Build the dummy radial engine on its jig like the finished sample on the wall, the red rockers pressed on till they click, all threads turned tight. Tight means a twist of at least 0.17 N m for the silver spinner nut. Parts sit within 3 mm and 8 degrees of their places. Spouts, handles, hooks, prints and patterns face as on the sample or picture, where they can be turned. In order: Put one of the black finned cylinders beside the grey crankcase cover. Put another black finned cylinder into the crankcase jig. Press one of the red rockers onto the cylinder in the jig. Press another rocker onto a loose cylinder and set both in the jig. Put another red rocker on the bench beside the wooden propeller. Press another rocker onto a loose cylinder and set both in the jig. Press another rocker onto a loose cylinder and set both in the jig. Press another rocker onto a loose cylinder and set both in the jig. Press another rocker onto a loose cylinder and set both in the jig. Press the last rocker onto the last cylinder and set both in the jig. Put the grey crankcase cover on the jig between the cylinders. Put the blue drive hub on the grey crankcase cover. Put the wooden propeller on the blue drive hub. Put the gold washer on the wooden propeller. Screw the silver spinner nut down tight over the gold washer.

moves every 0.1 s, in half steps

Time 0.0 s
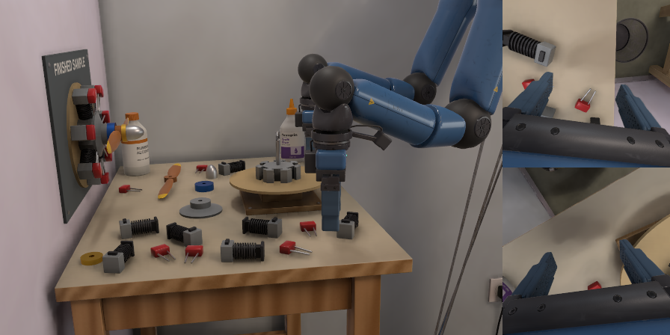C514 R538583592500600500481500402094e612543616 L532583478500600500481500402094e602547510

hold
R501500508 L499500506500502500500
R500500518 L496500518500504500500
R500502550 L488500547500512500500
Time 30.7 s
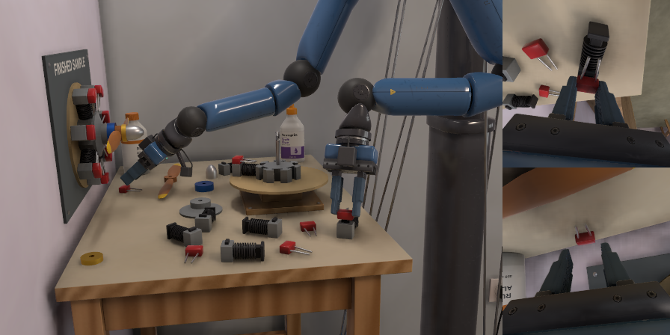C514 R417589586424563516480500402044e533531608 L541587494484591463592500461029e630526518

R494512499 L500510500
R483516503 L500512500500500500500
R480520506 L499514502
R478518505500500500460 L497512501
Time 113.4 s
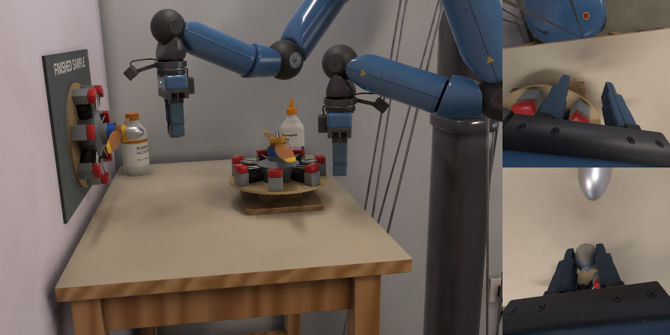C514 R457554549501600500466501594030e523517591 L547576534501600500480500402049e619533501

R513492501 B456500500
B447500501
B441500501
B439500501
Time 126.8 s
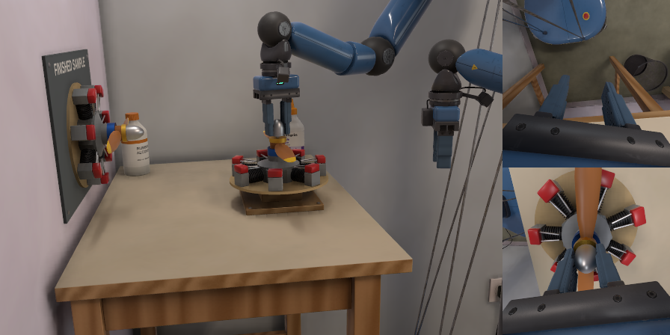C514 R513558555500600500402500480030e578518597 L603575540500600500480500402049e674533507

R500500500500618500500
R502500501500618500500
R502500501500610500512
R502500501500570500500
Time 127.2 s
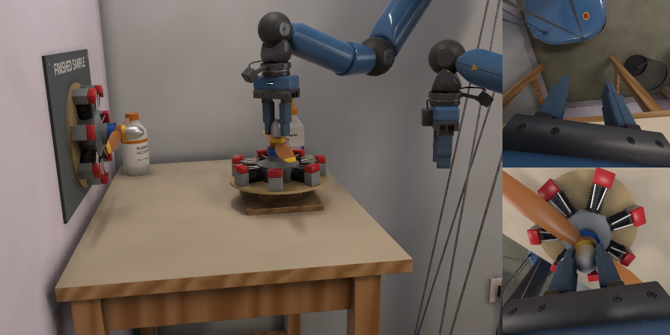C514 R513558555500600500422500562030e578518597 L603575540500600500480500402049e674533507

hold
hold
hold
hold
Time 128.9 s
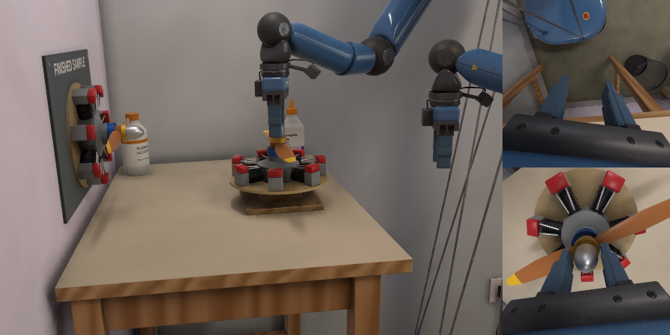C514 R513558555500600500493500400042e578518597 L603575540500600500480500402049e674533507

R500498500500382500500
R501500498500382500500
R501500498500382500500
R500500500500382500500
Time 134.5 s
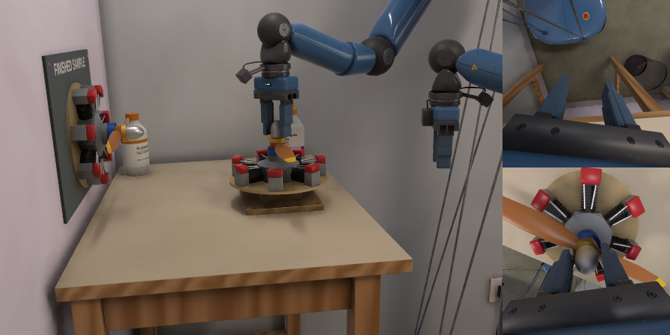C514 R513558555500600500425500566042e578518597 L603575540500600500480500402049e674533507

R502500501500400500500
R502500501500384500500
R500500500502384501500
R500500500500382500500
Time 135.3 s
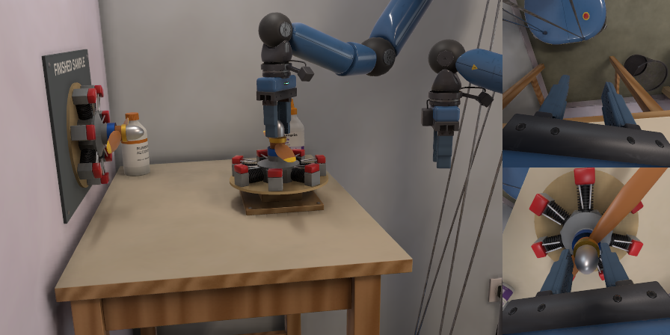C514 R513558555500600500450500413042e578518597 L603575540500600500480500402049e674533507

R500500500500382500500
R500500500500382500500
R499500502502382501500
R499498502502382501500
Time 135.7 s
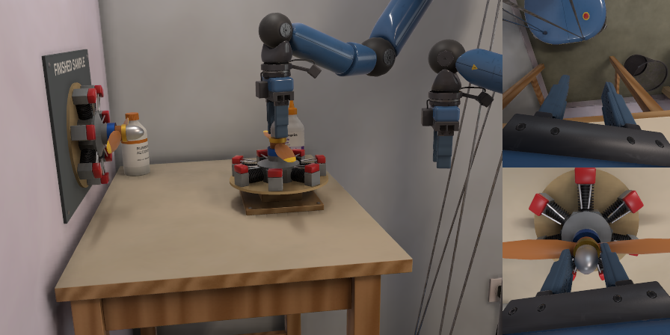C514 R513558555499600500526500404042e578518597 L603575540500600500480500402049e674533507

R500498500501382498500
R500500500501382498500
R500500500500382500500
R500500500500382500500
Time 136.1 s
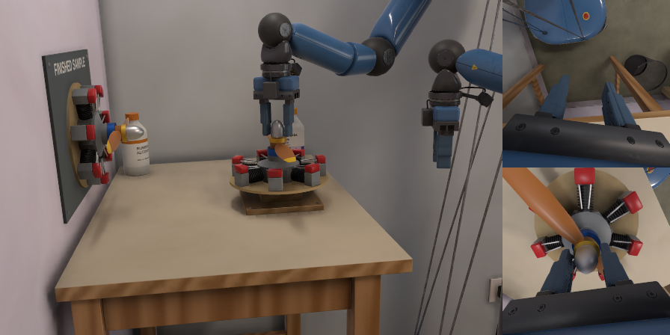C514 R513558555500600500596500471042e578518597 L603575540500600500480500402049e674533507

R500500500500382500500
R500500500500382500500
R500498500500382500500
R500498500500382500500
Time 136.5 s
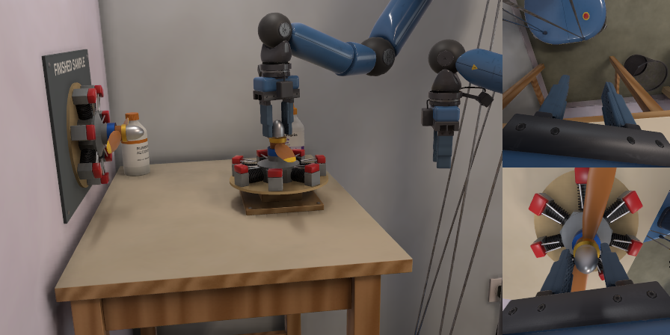C514 R513558555500600500582500557042e578518597 L603575540500600500480500402049e674533507

R500500500500382500500
R500500500500382500500
R500500500500382500500
R502500501500382500500
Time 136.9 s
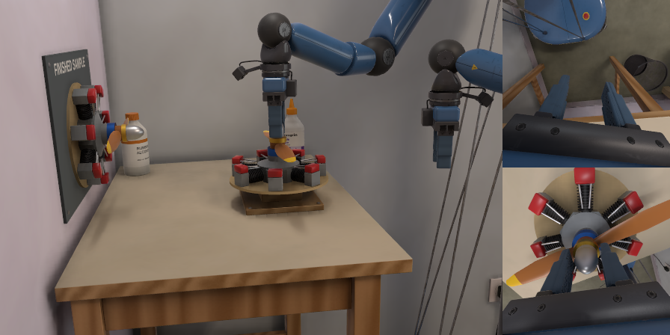C514 R513558555500600500518500598042e578518597 L603575540500600500480500402049e674533507

R502500501500390500460
R500498500500430500460
R500498500500476500460
hold
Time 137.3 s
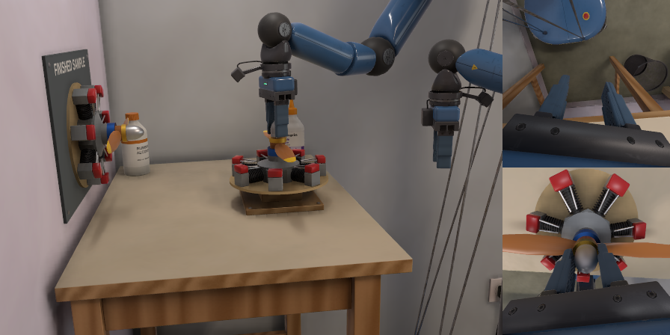C514 R513558555500600500465500594031e578518597 L603575540500600500480500402049e674533507

R500500500500500500465
hold
hold
hold
R500500500500550500504
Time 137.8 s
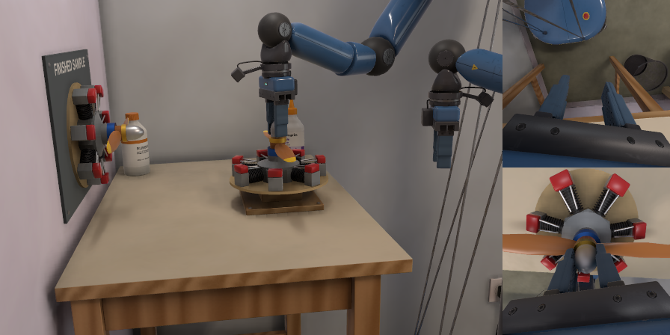C514 R513558555500600500470500595030e578518597 L603575540500600500480500402049e674533507

R500500500500598500500
R500500500500614500500
R500500500500616500500
R500500500500618500500
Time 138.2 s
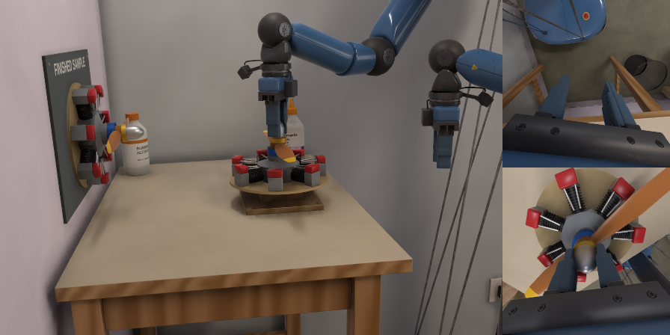C514 R513558555500600500544500590030e578518597 L603575540500600500480500402049e674533507

R500500500500618500500
R500500500500616500500
R500500500500616500500
R500500500500616500500
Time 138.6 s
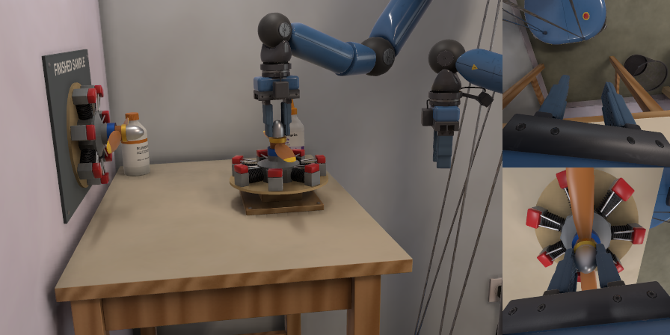C514 R513558555500600500599500512030e578518597 L603575540500600500480500402049e674533507

R500500500500616500500
R500500500500616500500
R500500500500616500500
R500500500500616500500
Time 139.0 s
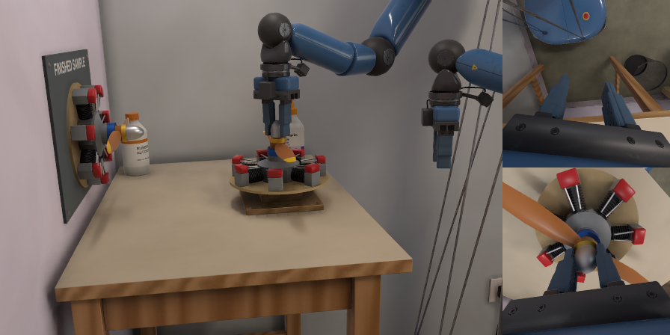C514 R513558555500600500572500431030e578518597 L603575540500600500480500402049e674533507

R500500500500618500500
R500500500500618500500
R500500500500616500500
R500500500500616500500
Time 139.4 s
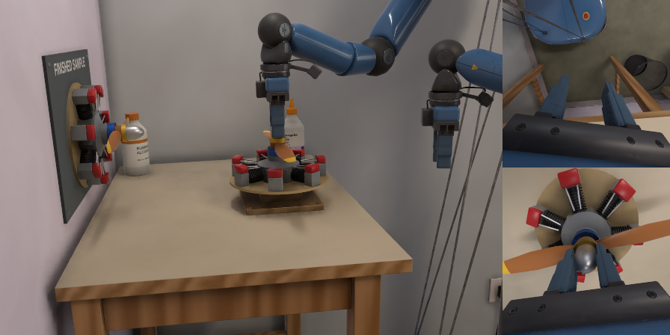C514 R513558555500600500492500400030e578518597 L603575540500600500480500402049e674533507

R500500500500616500500
R500500500500616500500
R500500500500618500500
R500500500500618500500
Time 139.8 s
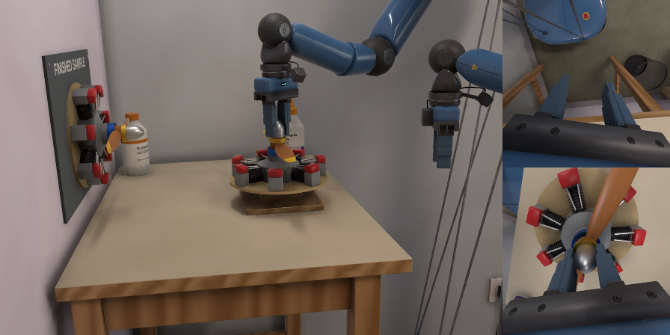C514 R513558555500600500417500444030e578518597 L603575540500600500480500402049e674533507

R500500500500616500500
R500500500500616500500
R500500500500614500500
R500500500500602500500
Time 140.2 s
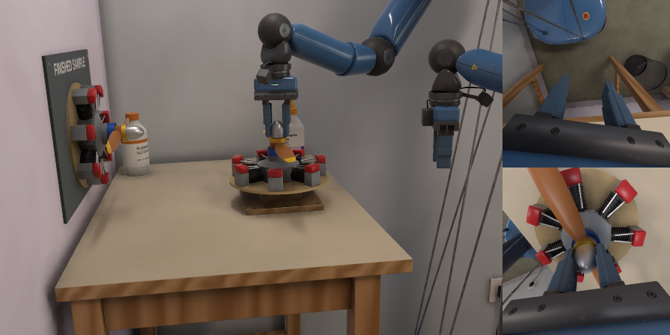C514 R513558555500600500401500516030e578518597 L603575540500600500480500402049e674533507

R500500500500588500500
R500500500500572500500
R500498500500556500500
R500498500500532500500
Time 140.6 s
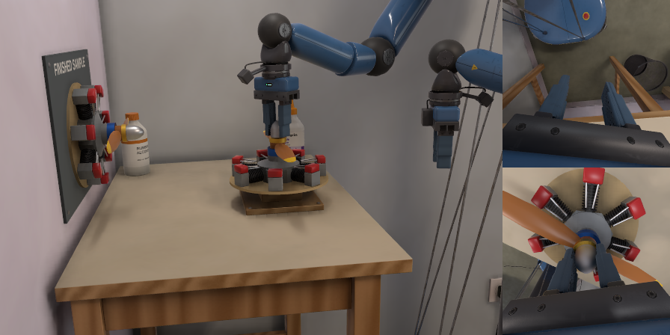C514 R513558555500600500425500566030e578518597 L603575540500600500480500402049e674533507

hold
R500498500500502500500
hold
hold
R500498500500500500511
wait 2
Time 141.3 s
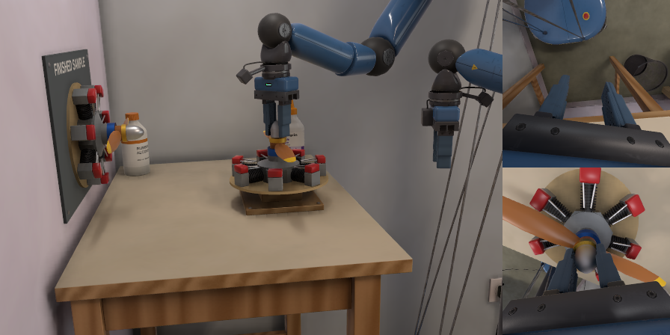C514 R513558555500600500429500570030e578518597 L603575540500600500480500402049e674533507

hold
hold
hold
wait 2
R502500501500454500500
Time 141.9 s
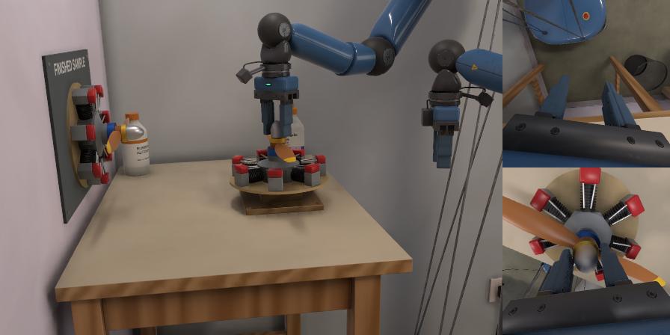C514 R513558555500600500429500570041e578518597 L603575540500600500480500402049e674533507

R502502501500408500500
R500502500500392500500
R500500500500390500500
R500498500500390500500
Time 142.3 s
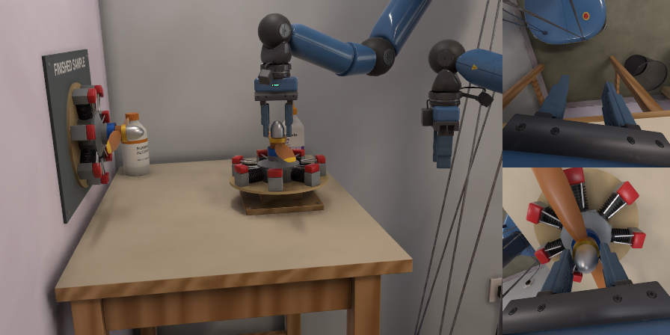C514 R513558555500600500400500502041e578518597 L603575540500600500480500402049e674533507

R500500500500392500500
R500500500500392500500
R500500500500390500500
R500500500500390500500
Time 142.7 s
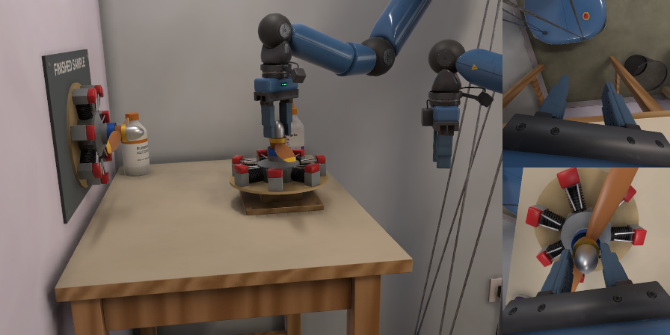C514 R513558555500600500424500435041e578518597 L603575540500600500480500402049e674533507

R502500501500392500500
R502500501500392500500
R500500500500392500500
R500500500502390501500
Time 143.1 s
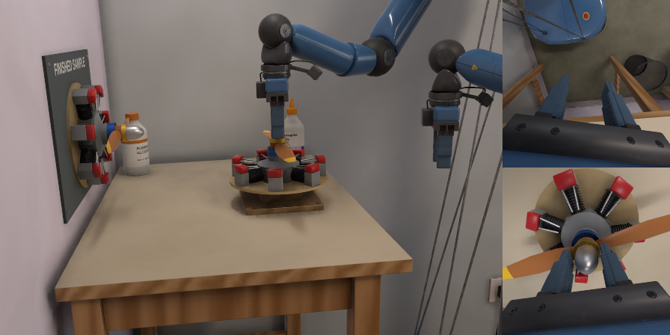C514 R513559555500600500507500400041e578518597 L603575540500600500480500402049e674533507

R500498500502390501500
R500500500500392500500
R500500500501400498460
R500500500501436498500
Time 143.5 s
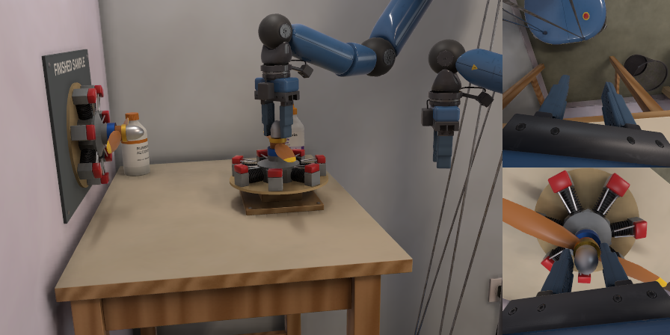C514 R513559555500600500577500436041e578518597 L603575540500600500480500402049e674533507

R500498500500478500500
hold
hold
hold
hold
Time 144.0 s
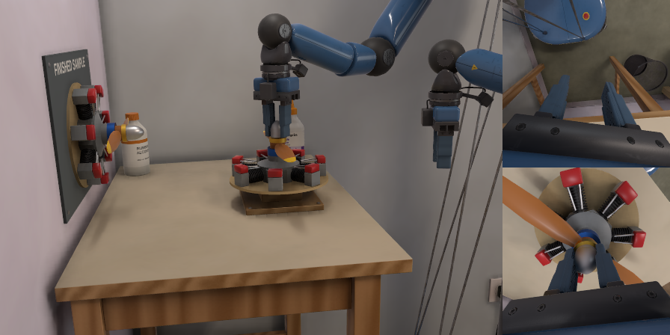C514 R513559555500600500583500444030e578518597 L603575540500600500480500402049e674533507

hold
R500500500500544500504
R500500500500588500500
R500500500500604500500
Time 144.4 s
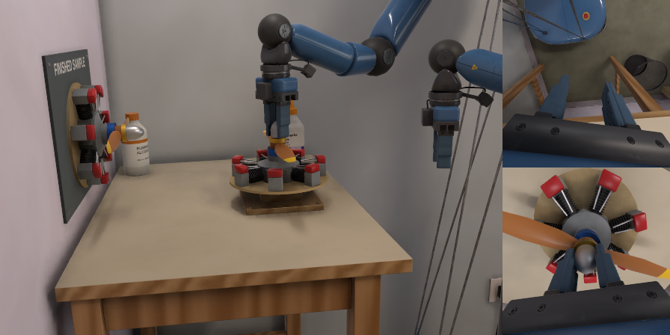C514 R513559555500600500552500414030e578518597 L603575540500600500480500402049e674533507

R500500500500604500500
R500500500500604500500
R502500501500606500500
R502500501500606500500
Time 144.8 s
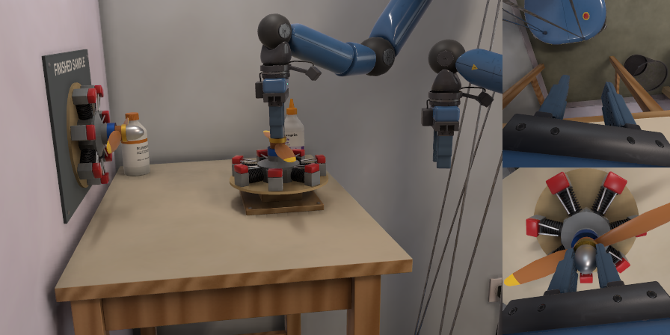C514 R513559555500600500474500403030e578518597 L603575540500600500480500402049e674533507

R500500500500604500500
R500500500500604500500
R500500500500606500500
R500500500500606500500
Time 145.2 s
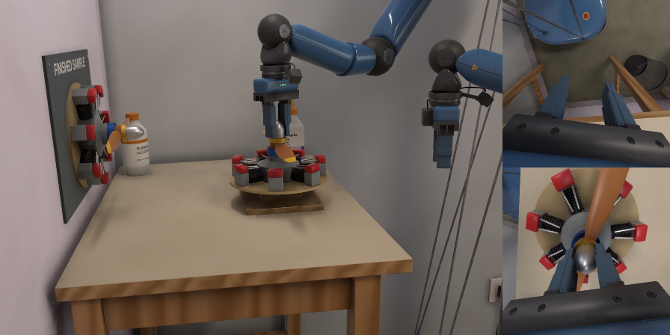C514 R513559555500600500413500451030e578518597 L603575540500600500480500402049e674533507

R500500500500604500500
R500498500500604500500
R500498500500604500500
R500498500500596500500
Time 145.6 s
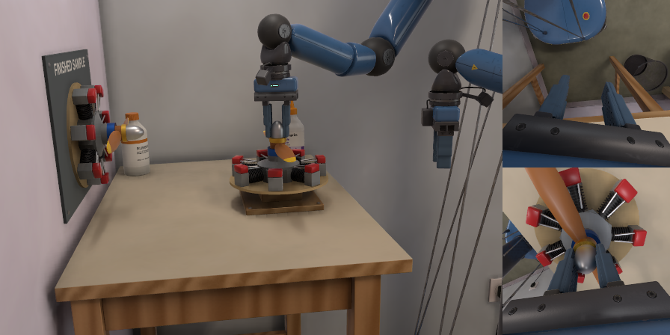C514 R513559555500600500402500518030e578518597 L603575540500600500480500402049e674533507

R500498500500584500500
R500498500500572500500
R500498500500558500500
R500498500500532500500
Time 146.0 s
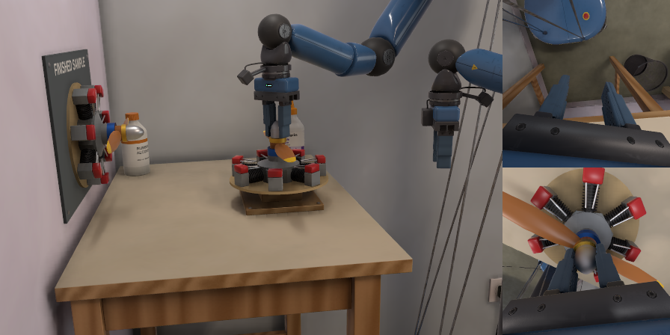C514 R513559555500600500426500567030e578518597 L603575540500600500480500402049e674533507

R500498500500510500500
hold
hold
R500498500500500500512
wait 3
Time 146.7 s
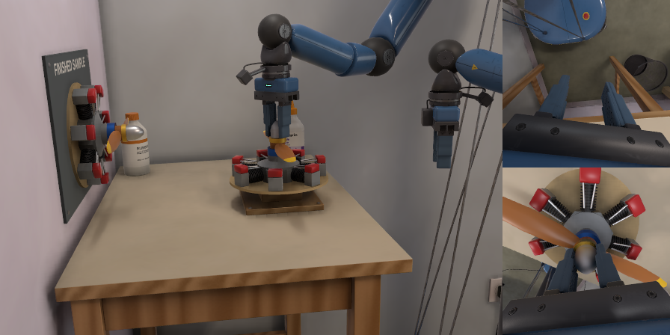C514 R513559555500600500429500570034e578518597 L603575540500600500480500402049e674533507

hold
hold
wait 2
R502500501500454500500
R500500500500408500500
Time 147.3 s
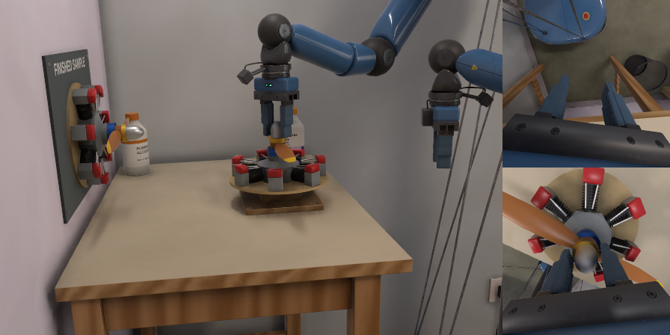C514 R513559555500600500420500560042e578518597 L603575540500600500480500402049e674533507

R500500500500392500500
R500500500500392500500
R502500501500390500500
R501498498500390500500
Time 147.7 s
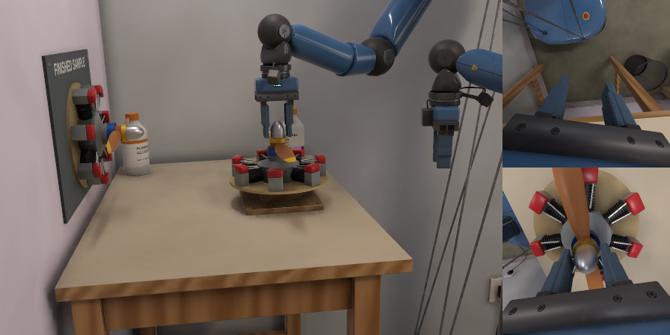C514 R513559555500600500402500481042e578518597 L603575540500600500480500402049e674533507

R501498498500392500500
R500500500500392500500
R502500501500392500500
R500500500500390500500
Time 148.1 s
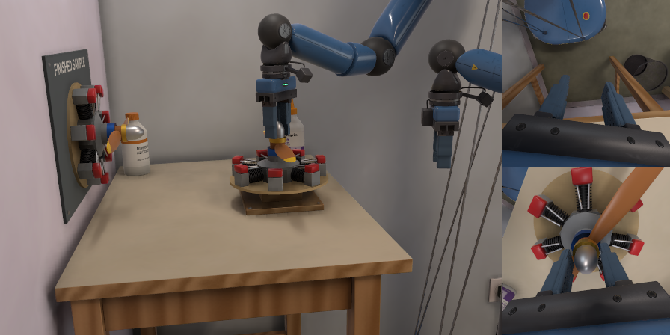C514 R513559555500600500438500421042e578518597 L603575540500600500480500402049e674533507

R500498500500390500500
R500498500500392500500
R500500500500392500500
R500500500500390500500
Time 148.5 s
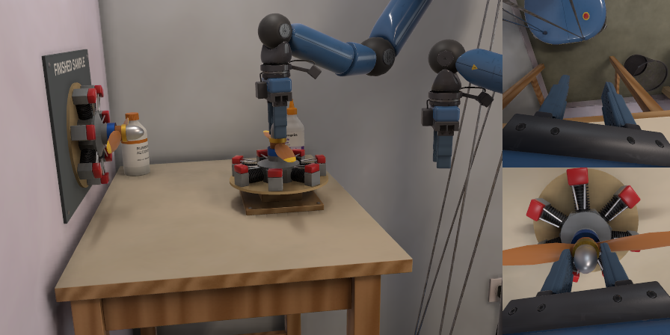C514 R513558555500600500517500401042e578518597 L603575540500600500480500402049e674533507

R502500501500390500500
R502498501500398500460
R500498500500438500460
R500500500500478500460
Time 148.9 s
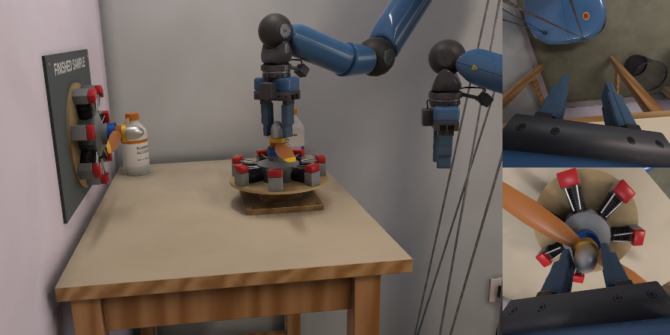C514 R513558555500600500582500442042e578518597 L603575540500600500480500402049e674533507

R500500500
R500500500500500500468
hold
hold
hold
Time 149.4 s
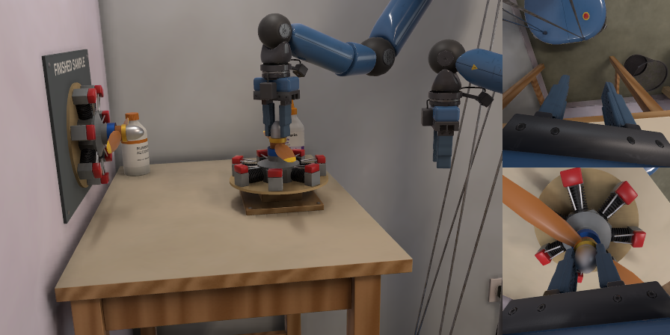C514 R513558555500600500583500444030e578518597 L603575540500600500480500402049e674533507

R502500501500546500504
R502500501500590500500
R502500501500604500500
R502500501500604500500
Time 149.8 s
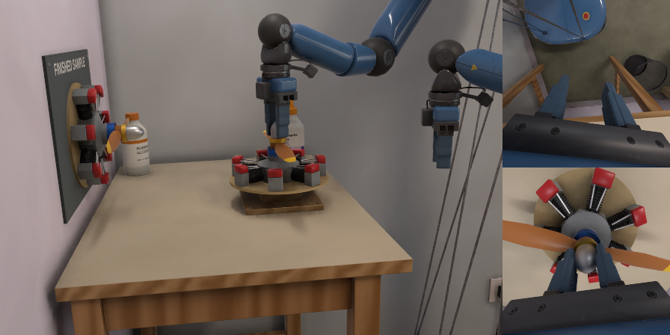C514 R513559555500600500543500409030e578518597 L603575540500600500480500402049e674533507

R503500499500604500500
R501500498500604500500
R503500499500606500500
R502500501500606500500
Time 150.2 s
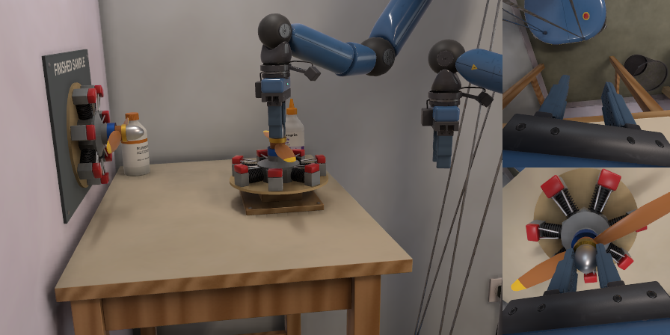C514 R513559555500600500465500406030e578518597 L603575540500600500480500402049e674533507

R502500501500604500500
R501500498500606500500
R500500500500606500500
R500500500500606500500
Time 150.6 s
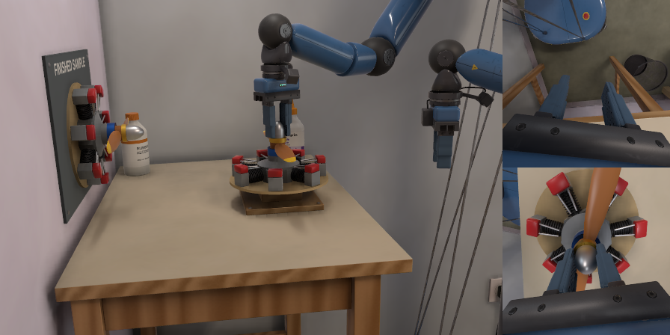C514 R513559555500600500409500458031e578518597 L603575540500600500480500402049e674533507

R499500502500608500504
R501500503500606500500
R502498501500598500500
R502498501500588500500
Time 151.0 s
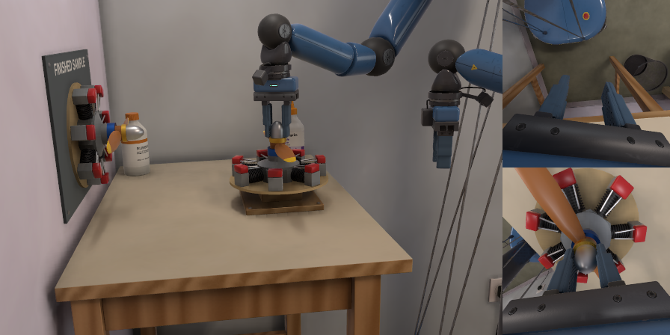C514 R513559555500600500403500526031e578518597 L603575540500600500480500402049e674533507

R500498500500574500500
R501498498500560500500
R501500498500536500500
hold
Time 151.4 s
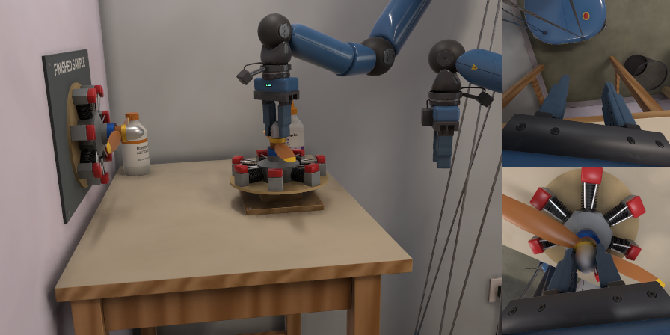C514 R513559555500600500428500570031e578518597 L603575540500600500480500402049e674533507

hold
R502500501500500500511
hold
hold
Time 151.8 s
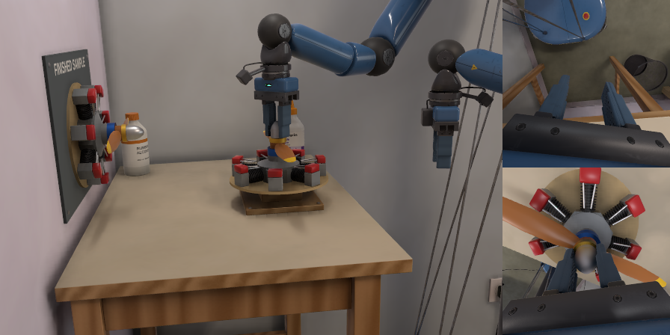C514 R513559555500600500429500570038e578518597 L603575540500600500480500402049e674533507

hold
R500498500
hold
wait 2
R500500500500454500500
